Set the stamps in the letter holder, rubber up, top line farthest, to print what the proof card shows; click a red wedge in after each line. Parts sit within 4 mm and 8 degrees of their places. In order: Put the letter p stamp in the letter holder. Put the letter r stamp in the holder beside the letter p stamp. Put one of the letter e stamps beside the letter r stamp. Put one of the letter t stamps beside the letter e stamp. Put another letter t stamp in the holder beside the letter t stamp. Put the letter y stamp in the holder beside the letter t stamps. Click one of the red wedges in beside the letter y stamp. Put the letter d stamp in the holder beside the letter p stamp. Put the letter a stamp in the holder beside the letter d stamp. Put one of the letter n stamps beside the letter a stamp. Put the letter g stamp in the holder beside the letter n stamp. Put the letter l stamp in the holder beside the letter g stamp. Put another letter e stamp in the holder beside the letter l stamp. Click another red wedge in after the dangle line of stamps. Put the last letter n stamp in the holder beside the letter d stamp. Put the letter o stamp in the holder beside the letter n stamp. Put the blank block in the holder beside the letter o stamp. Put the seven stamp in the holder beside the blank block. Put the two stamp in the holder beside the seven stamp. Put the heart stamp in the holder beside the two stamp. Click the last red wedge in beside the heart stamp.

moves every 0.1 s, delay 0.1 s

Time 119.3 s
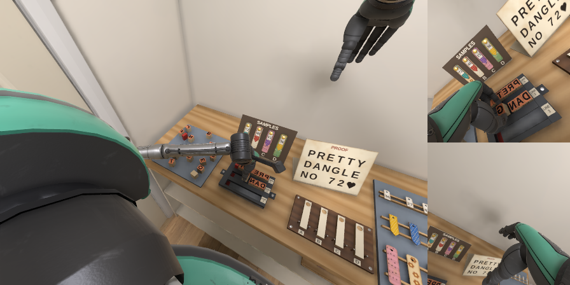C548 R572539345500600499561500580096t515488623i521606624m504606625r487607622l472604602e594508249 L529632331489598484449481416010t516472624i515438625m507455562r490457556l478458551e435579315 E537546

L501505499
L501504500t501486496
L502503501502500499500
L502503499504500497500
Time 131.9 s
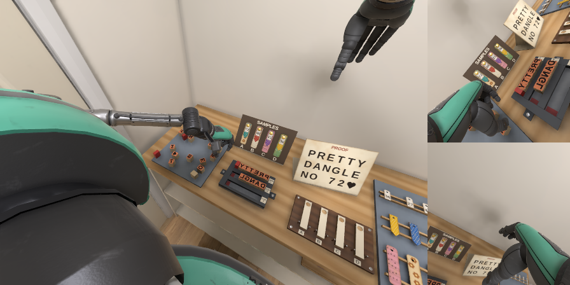C548 R572539345500600499561500580096t515488623i521606624m504606625r487607622l472604602e594508249 L501624353500600500412500453025t515481624i515425625m506456574r490460566l479461559e406540315 E537546

L462509493500513500500
L477511495500507500500
L490510496500504500500
L497507498
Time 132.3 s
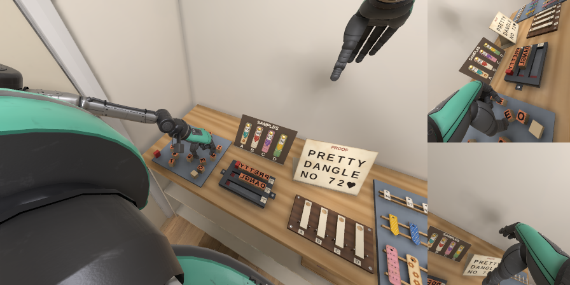C548 R572539345500600499561500580096t515488623i521606624m504606625r487607622l472604602e594508249 L487628351500600500405500469025t515481624i515425625m506456574r490460566l479461559e403531313 E537546

L500504499
hold
L500500499
hold
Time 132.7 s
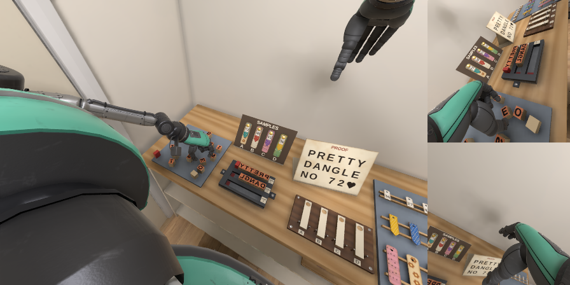C548 R572539345500600499561500580096t515488623i521606624m504606625r487607622l472604602e594508249 L487630351500600500405500470025t515481624i515425625m506456574r490460566l479461559e403532313 E537546

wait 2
L500504500t500495500i500505500
L500508499499500500500
L500510499t500495500i500505500
L500510500t500496500i500505500
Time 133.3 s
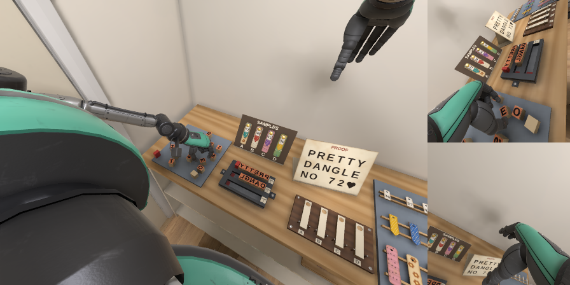C548 R572539345500600499561500580096t515488623i521606624m504606625r487607622l472604602e594508249 L487632351500600499405500470019t515477624i515429625m506456574r490460566l479461559e404534313 E537546

L500508500t500496500i500505500
L500506500t500496500i500505500
L500505500t500495500i500505500
Lt500495500i500505500
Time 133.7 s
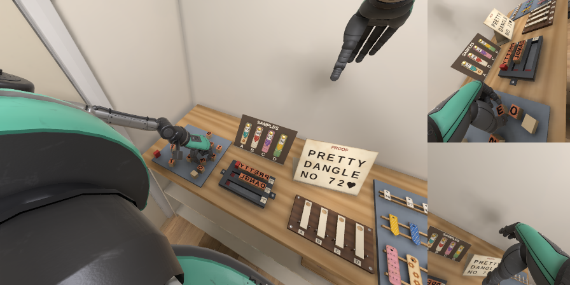C548 R572539345500600499561500580096t515488623i521606624m504606625r487607622l472604602e594508249 L487635351500600499405500470012t515473625i515434625m506456574r490460566l479461559e404536314 E537546

L500501499t500497499i500503499
Lt501492497i501508497m500500498r500500498l500500498
Lt501487496i502513496m500500497r500500497
Lt501486496i502513496m500500497r500500497l501500497
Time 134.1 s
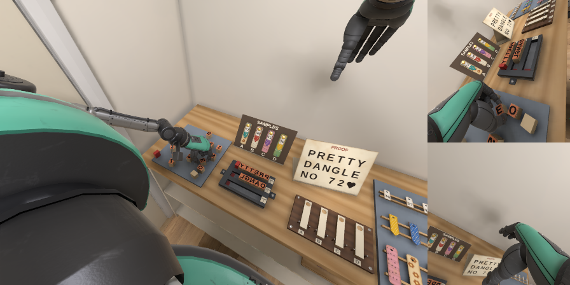C548 R572539345500600499561500580096t515488623i521606624m504606625r487607622l472604602e594508249 L487636350500600499405500470010t515471624i515436625m506456573r490460565l479461558e404537314 E537546

L500497500i502513496m500500497r500500497
L500493500m500500497r500500497l501499498
L500485500i502513496m500500497r500500497l500500498
L500478500500501501500m500500497r500500497l500500498
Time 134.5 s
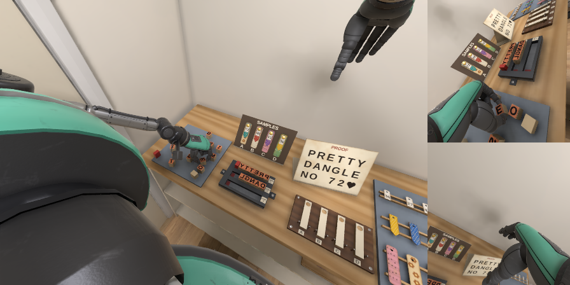C548 R572539345500600499561500580096t515488623i521606624m504606625r487607622l472604602e594508249 L487634350500600499405500470009t515471624i515437625m507456569r490460561l479460555e404536313 E537546

L501476499500502500500
L502478499500505500500m500500497r500499497l500499498
L505486497501513500500
L509494495502521500500m500500497l500499498
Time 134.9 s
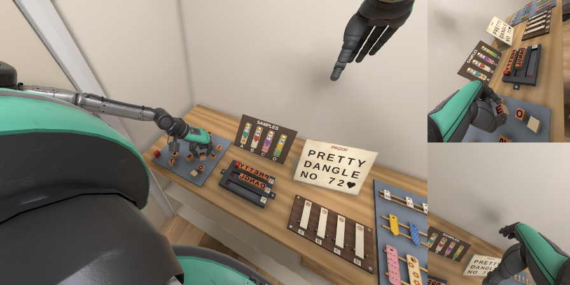C548 R572539345500600499561500580096t515488623i521606624m504606625r487607622l472604602e594508249 L488624350500600500403500476009t515471624i515437625m507456566r490459558l479460553e403529313 E537546

L514498493502531499500
L517499491502538499500m500499498r500499499l500499499
L518499491503542499500
L517500491504543500500
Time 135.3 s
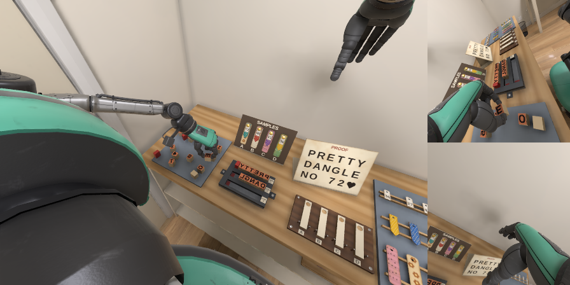C548 R572539345500600499561500580096t515488623i521606624m504606625r487607622l472604602e594508249 L494624347502600503403501523010t515471624i515437625m507455563r490458556l478459551e405537315 E537546

L516500491504543501500t502486496r499499499e525537512
L516500491504543501500e530532514
L517500491505543502500
L516500490505543503500
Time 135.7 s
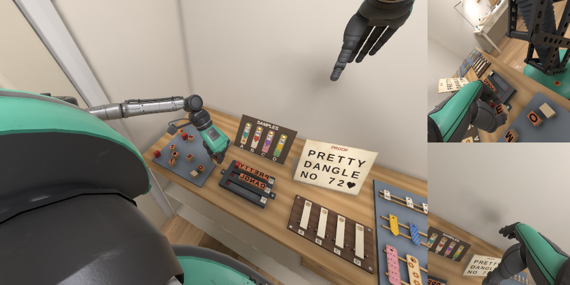C548 R572539345500600499561500580096t515488623i521606624m504606625r487607622l472604602e594508249 L501624343505600507436498577010t515471624i515437625m507455563r490457556l478458551e415553320 E537546

L516499490505543503500
L517500491505543503500
L518501490506543504500
L518501490506541504500
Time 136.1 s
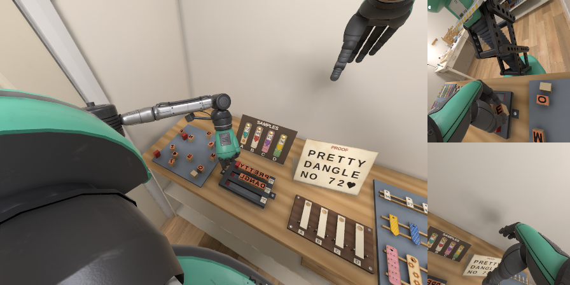C548 R572539345500600499561500580096t515488623i521606624m504606625r487607622l472604602e594508249 L509624339507599511495490599010t515471624i515437625m507455563r490457556l478458551e431562325 E537546

L517504490506537504500
L516508491505531504500
L513511493503521503500
L509512495502511501500
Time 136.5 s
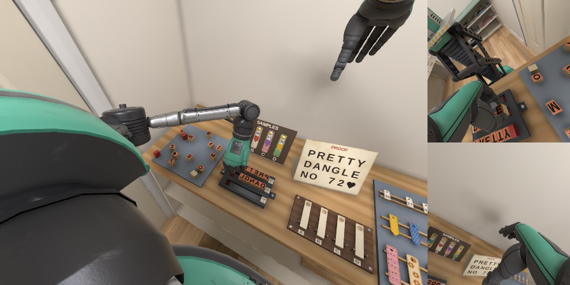C548 R572539345500600499561500580096t515488623i521606624m504606625r487607622l472604602e594508249 L516626336509599514545483588010t515471624i515437625m507455563r490457556l478458551e446566328 E537546

L505511496501505500500
L503508497
L501504499
hold
